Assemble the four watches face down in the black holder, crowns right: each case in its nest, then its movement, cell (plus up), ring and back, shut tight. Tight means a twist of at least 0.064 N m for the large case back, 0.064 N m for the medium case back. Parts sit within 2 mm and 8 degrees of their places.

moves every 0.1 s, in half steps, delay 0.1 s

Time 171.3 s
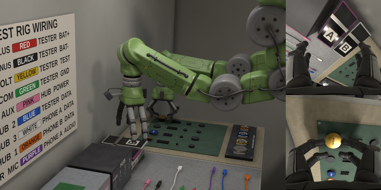C517 R524649655499600500598501480035t519475631i518525631m482520629r482479629e595586624 L490622554499600500465499594126t518574647i518426647m482426647r482574647e560584533

R547484462499472498500
R563488447499464498500
R574490438499458498500
R581492433499456498500
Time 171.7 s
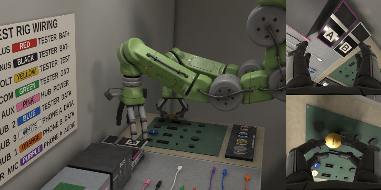C517 R536645644499600500600501505035t519475631i518526631m482519629r482480629e608591617 L490622553499600500465499594126t518574647i518426647m482426647r482574647e560584533

R583494432499456498500
R582498431499456498500
R583500432499456498500
R583502432501456497500
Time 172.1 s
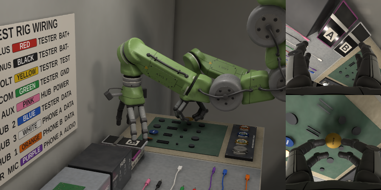C517 R554643629498600501593501536035t519475631i518526631m482519629r482480629e627595608 L490622553499600500465499594126t518574647i518426647m482426647r482574647e560584533

R584504431500454496500
R583506432498454497500
R582506435498456497500
R582508435499456498500
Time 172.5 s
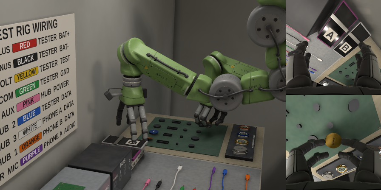C517 R571643615499600501577500564035t519475631i518526631m482519629r482480629e646595601 L490622553499600500465499594126t518574647i518426647m482426647r482574647e560584533

R580508436499456498500
R580510436499456498500
R578512440499456498500e576512509 Le502498499
R569516448498458497500
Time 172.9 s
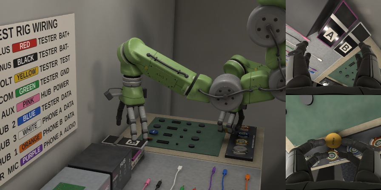C517 R588644601499600501553500585035t519475631i518526631m482519629r482480629e665594601 L490622553499600500465499594126t518574647i518426647m482426647r482574647e560584533

R556518458498462497500
R539516471497472499500
R523516484497482499500
R510512494499490498500
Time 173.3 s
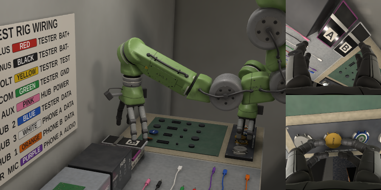C517 R597647594499600500534500594035t519475631i518526631m482519629r482480629e673595604 L490622554499600500465499594126t518574647i518426647m482426647r482574647e560584533

R504508500
hold
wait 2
R498504501
R498506501
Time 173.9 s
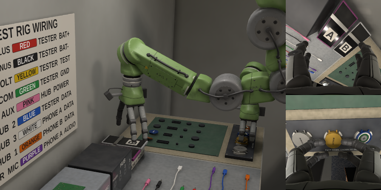C517 R598648594500600500532500595035t519475631i518526631m482519629r482480629e673595605 L490622553499600500465499594126t518574647i518426647m482426647r482574647e560584533

R499508503e499512503
hold
R499504503i500494498
hold
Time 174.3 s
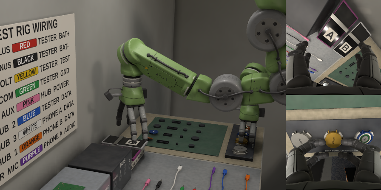C517 R598648594500600500532500595034t519475631i518526631m482519629r482480629e673596605 L490622554499600500465499594126t518574647i518426647m482426647r482574647e560584533

hold
R499506503
R498506501498504501500
R497506499498526501500
R495504496500554500500
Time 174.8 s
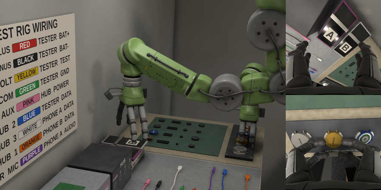C517 R598649594500600500535500594034t519475631i518526631m482519629r482480629e673597605 L490622553499600500465499594126t518574647i518426647m482426647r482574647e560584533

R490504492500580500500
R488504491500598500500
R486504492499608498500
R485504495497610499500
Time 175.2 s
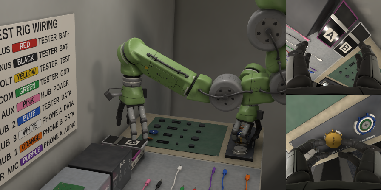C517 R596649592500600501582500557034t519475630i518526631m482519629r482480629e670601605 L490622553499600500465499594126t518574647i518426647m482426647r482574647e560584533

R483504499498608501500
R482504502500608500500
R483504506499608498500
R485504509499610498500
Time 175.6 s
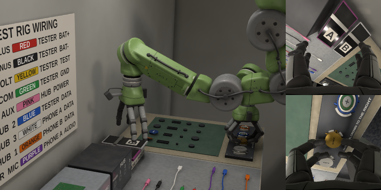C517 R592649591500600500598500481034t519475631i518526631m482519629r482480629e665605604 L490622553499600500465499594126t518574647i518426647m482426647r482574647e560584533

R486504511500610500500
R488504515500608500500
R491504515498608501500
R494504518500608500500
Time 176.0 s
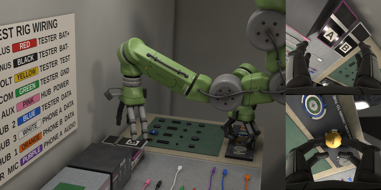C517 R589649593500600500555500417034t519475630i518525631m482519629r482480629e662609603 L490622553499600500465499594126t518574647i518426647m482426647r482574647e560584533

R497504518500608500500
R500504519500608500500e500502496
R503504520500608500500e505494497
R506504517500610500500
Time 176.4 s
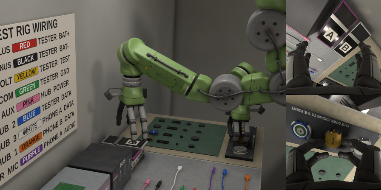C517 R589649596500600500480500402034t519475631i518525631m482519629r482480629e662610602 L490622553499600500465499594126t518574647i518426647m482426647r482574647e560584533

R509504515498610501500e510504496
R511504514498608501500e511502498
R515504512499608498500e513498499
R515504509499608498500e514500500
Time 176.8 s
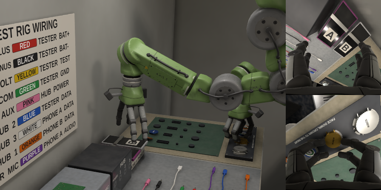C517 R591649599499600499416499446034t519474630i518525631m482519629r482480629e665610601 L490622554499600500465499594126t518574647i518426647m482426647r482574647e560584533

R517504504500610500500e515500502
R517504501500610500500
R515504498500608500500
R514504496500606500500
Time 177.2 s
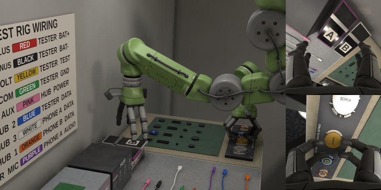C517 R595649600499600500403499523034t519474631i518525631m482519629r482480629e668612602 L490622554499600500465499594126t518574647i518426647m482426647r482574647e560584533

R510504494500592500500
R509504495499570498500
R505504497499540498500
hold
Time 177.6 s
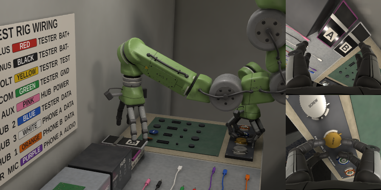C517 R597649598500600500432500573034t519475631i518525631m482519629r482480629e669613602 L490622553499600500465499594126t518574647i518426647m482426647r482574647e560584533

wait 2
Rt500502499i500497499
Rt500499500i500499500
Ri500501500m500501500r500499500
Rt500498500i500502500m500502500r500498500
Rt500497500i500503500m500503500r500497500
R499504503t500496500i500504500m500504500r500496500
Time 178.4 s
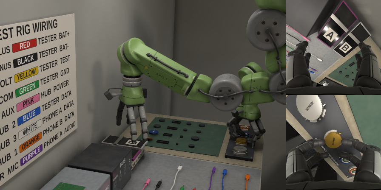C517 R597649598500600500434500575037t519473631i518526631m482520629r482479629e669613602 L490622553499600500465499594126t518574647i518426647m482426647r482574647e560584533

Ri500504500m500507501r500494501
Ri500502500m500507501r500494501
hold
Rt500501500i500499500m500503501r500497501
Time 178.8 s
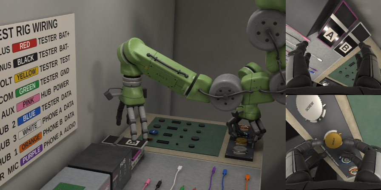C517 R597649598500600500434500575044t519470631i518530631m482527630r482473630e669613602 L490622553499600500465499594126t518574647i518426647m482426647r482574647e560584533

R493502497
R480504487
R476504484500486500500
R486504492500460500500
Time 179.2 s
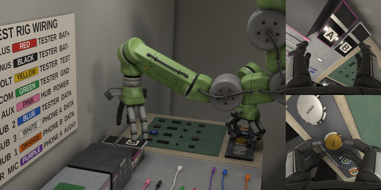C517 R594649596500600500433500574042t519471631i518529631m482529630r482471630e665614603 L490622553499600500465499594126t518574647i518426647m482426647r482574647e560584533

R497502499498430501500
R501502502498406501500
R500502504500392500500
R500504504500388500500
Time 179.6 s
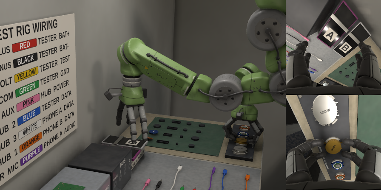C517 R593649595500600500404500528042t519471631i518529631m482529631r482471630e666612603 L490622553499600500465499594126t518574647i518426647m482426647r482574647e560584533

R499504503500388500500
R499502503500388500500
R501502502500388500500e507480503
R501504502500388500500
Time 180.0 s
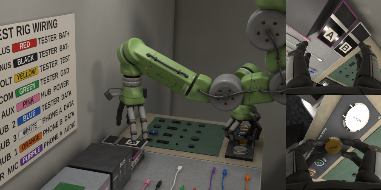C517 R593649595500600500414500449042t519471631i518529631m482529631r482471630e667609603 L490622553499600500465499594126t518574647i518426647m482426647r482574647e560584533

R499504503500388500500
R499504503500388500500
R499502503498388501500
R499502503498388501500
